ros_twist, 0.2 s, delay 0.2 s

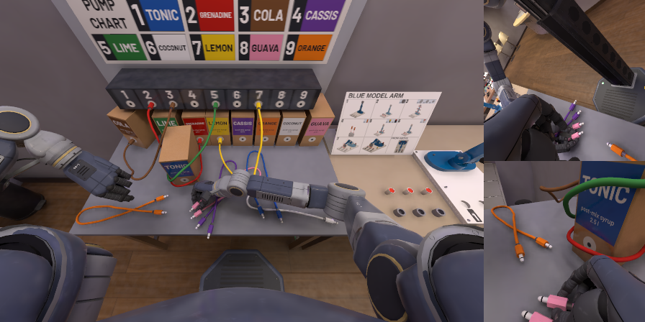R 339 178 815, -39 39 -83, 72 69 -1, 4, tips 16 32 124, 17 59 125, 6 44 73, -10 40 65, -21 39 59. L 300 336 1013, 17 -13 -98, 57 82 -1, 26, tips 15 -18 124, 15 -75 126, 6 -44 74, -10 -40 66, -22 -39 60. Base. Head 0 55. Camera 105 2 1447, 57 0 -82, 0 -100 0

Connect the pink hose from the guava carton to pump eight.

right_twist: {linear: {x: 0.012, y: -0.047, z: 0.196}, angular: {x: 0.04, y: 0.31, z: -0.38}}
right_gripper: {position: 0.000}
right_thumb: {thumb_x: -0.001, thumb_y: -0.070, thumb_z: 0.042}
right_index: {index_x: -0.016, index_y: 0.068, index_z: 0.044}
right_middle: {middle_x: 0.000, middle_y: 0.000, middle_z: -0.005}
right_ring: {ring_x: 0.000, ring_y: -0.002, ring_z: -0.005}
right_little: {little_x: 0.000, little_y: 0.000, little_z: -0.006}
left_twist: {linear: {x: 0.000, y: 0.000, z: 0.000}, angular: {x: 0.00, y: 0.00, z: 0.00}}
left_gripper: {position: 0.026}
left_thumb: {thumb_x: 0.000, thumb_y: 0.000, thumb_z: 0.000}
left_index: {index_x: 0.000, index_y: 0.000, index_z: 0.000}
left_middle: {middle_x: 0.000, middle_y: 0.000, middle_z: 0.000}
left_ring: {ring_x: 0.000, ring_y: 0.000, ring_z: 0.000}
left_little: {little_x: 0.000, little_y: 0.000, little_z: 0.000}
cmd_vel: {linear: {x: 0.000, y: 0.000}, angular: {z: 0.00}}
head: {pan: 0.00, tilt: 0.00}
